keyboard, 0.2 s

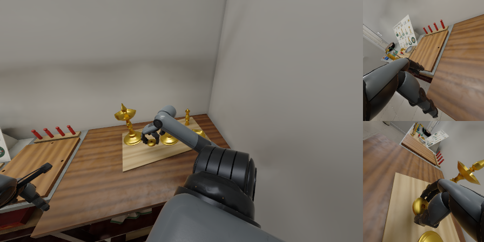R -173 519 477, 0 100 1, -99 0 15, 45, tips 17 14 124, 26 76 125, 6 76 125, -13 41 57. L -496 460 164, 0 100 0, 91 0 -42, 96, tips 17 13 122, 29 -106 123, 6 -107 125, -18 -107 121. Base. Head -65 38. Camera 619, 0 61 79, 100 0 0

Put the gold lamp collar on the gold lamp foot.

R> d37 r7 w36 e5 x15 thumb -1 -3 0 index 0 1 0 middle 0 1 0
